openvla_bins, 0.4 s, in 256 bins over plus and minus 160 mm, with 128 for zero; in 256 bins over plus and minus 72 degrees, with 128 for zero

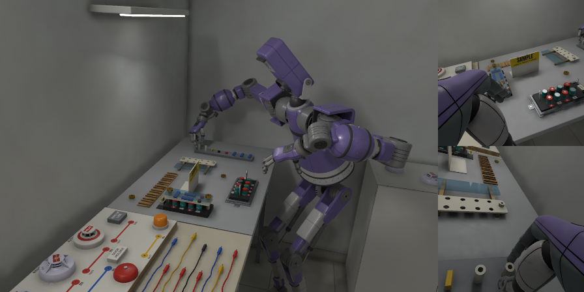R -114 -6 2091, 14 98 16, -73 21 -65, 13, tips 15 27 125, 15 66 126, 6 44 74, -10 41 66. L 231 83 1314, 6 71 70, 97 14 -22, 96, tips 15 12 123, 21 -106 124, 4 -106 125, -13 -107 122. Base. Camera 1582, 5 -94 -35

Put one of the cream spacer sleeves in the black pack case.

128 128 128 128 128 128 5 128 134 128 128 122 128 128 128 128 128 128 128 128 128 128 128 128 128 255 128 128 128 128 128 128 128 128 128 128 128 128 128 128 128
